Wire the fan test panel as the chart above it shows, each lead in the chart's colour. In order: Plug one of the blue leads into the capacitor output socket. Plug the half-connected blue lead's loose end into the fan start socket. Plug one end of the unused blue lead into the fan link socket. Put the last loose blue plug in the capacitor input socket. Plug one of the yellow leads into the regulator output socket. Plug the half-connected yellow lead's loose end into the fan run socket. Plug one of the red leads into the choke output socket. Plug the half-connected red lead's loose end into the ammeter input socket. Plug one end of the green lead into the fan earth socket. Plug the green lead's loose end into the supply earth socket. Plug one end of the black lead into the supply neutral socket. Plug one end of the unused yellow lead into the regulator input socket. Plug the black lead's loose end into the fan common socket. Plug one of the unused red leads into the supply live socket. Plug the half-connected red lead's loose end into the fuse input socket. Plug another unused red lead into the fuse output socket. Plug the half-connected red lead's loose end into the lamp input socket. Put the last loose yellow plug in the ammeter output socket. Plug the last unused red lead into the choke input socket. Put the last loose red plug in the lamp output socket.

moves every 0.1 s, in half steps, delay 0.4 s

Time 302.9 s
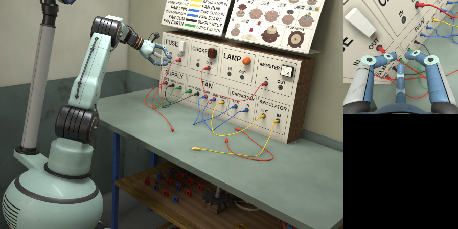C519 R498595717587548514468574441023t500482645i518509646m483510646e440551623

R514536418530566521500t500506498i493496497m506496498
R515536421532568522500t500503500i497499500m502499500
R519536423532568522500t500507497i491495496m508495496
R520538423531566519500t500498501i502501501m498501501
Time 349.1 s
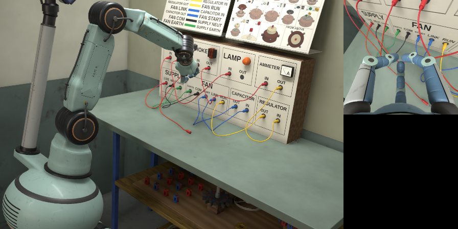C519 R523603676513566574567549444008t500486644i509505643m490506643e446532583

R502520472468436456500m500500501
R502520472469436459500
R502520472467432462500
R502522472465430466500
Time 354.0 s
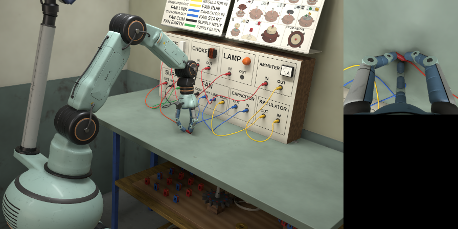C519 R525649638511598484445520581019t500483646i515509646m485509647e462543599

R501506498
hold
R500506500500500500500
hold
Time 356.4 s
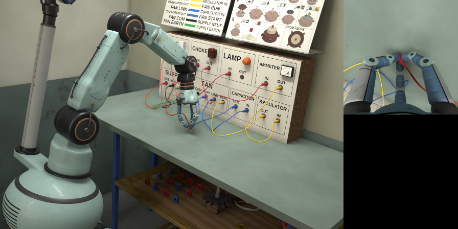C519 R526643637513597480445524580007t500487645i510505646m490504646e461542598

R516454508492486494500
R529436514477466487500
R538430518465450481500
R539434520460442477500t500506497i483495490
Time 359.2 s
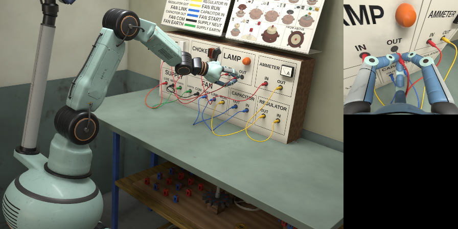C519 R573596662592525531519540410007t500487644i510504646m490503646e457539594

R506502505
R506500505
R506500505
R506500505
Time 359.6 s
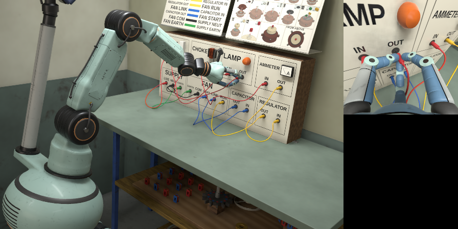C519 R575597664591525532520540411007t500487644i510504646m490503646e459540595

R505500504
hold
hold
hold
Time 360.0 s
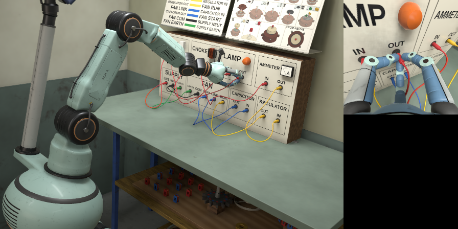C519 R576597664591525532520540411007t500488644i510505646m490503646e460540595

R507500508t500514492i477488483m524488483
R514500513t500519489i472485477m529485477
R517500517i471485477m530485476
R518502517
R516502512
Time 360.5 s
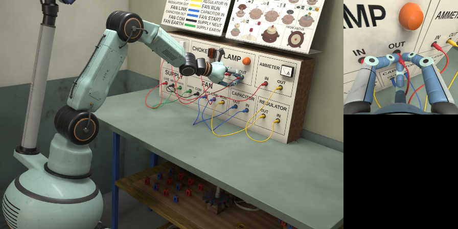C519 R577597665591525532520540411007t500488644i510505646m490503646e460541596

hold
R507504503
R502504496
R500504496
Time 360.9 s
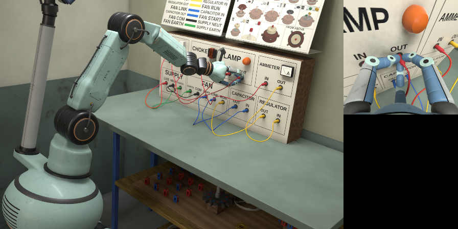C519 R578597667591525532520540411005t500491643i509506645m490504646e461542597

R500502496
R500502496
hold
hold
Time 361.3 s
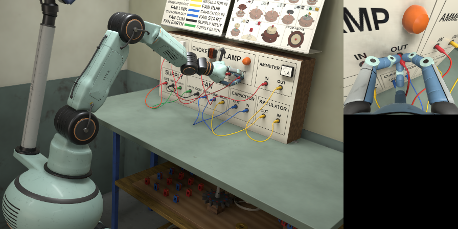C519 R578597667591525532520540411004t500491643i509505645m490503646e461542597

R501502498t500514491i474486480m528487479
Rt500506497i486492490m515494490
Rt500495502i501501499m500503499
Rt500489504i508506501m492508501
R498502495t500489504i509506502m491509501
R493500492t500490503i508505502m491508501
R480496491t500492502i503502500
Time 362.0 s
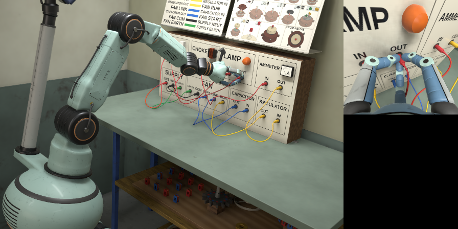C519 R578597666591525532520540411005t500490643i510505645m490503646e461542597

R463492485t500494501m496503500
R441486470t500501500m498502500
R423480453499502502500t500496499i506503500m493505500
R421480439496502503500t500494499i508504500m491506499
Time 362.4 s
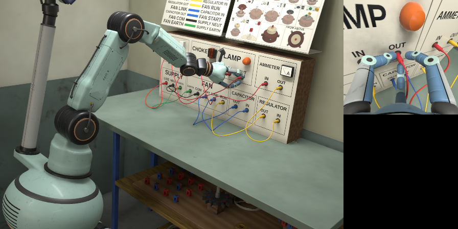C519 R577597665591525532520540411026t500480647i518510647m482511647e460541596

R428482433496502505500m491505499
R440482425t500497500m496501500
R453484425496502503500m501498501
R469488439m504497501
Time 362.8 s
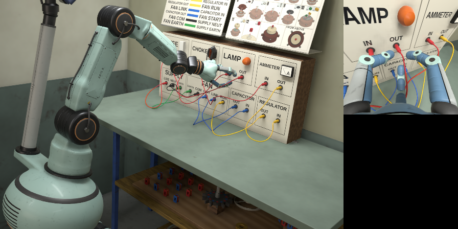C519 R565594659591525532520540411033t500475647i520511646m477514647e451535589

R484494464
R495498482
hold
hold
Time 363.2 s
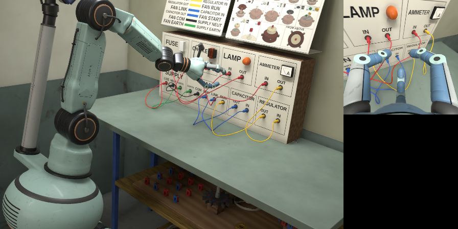C519 R552590643591528530518538409048t500469647i526515646m470518646e436529576

hold
hold
hold
hold
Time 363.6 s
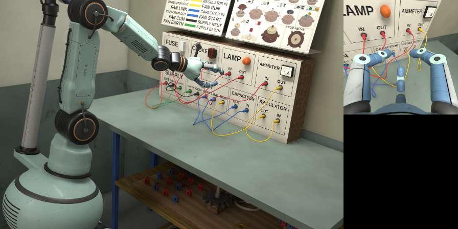C519 R549589638591528530518538409045t500469647i526515646m474515647e432528573

hold
hold
hold
hold
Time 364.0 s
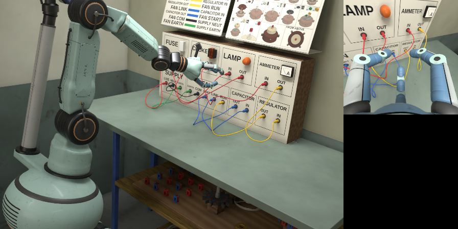C519 R549589638591528530518538409045t500469647i526515646m474515647e432528573

hold
hold
hold
hold
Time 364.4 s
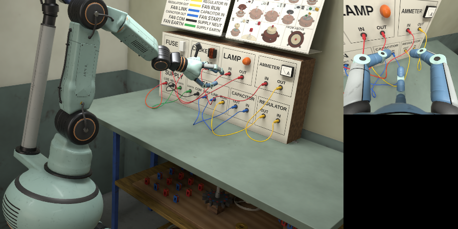C519 R549589638591528530518538409045t500469647i526515646m474515647e432528573

done
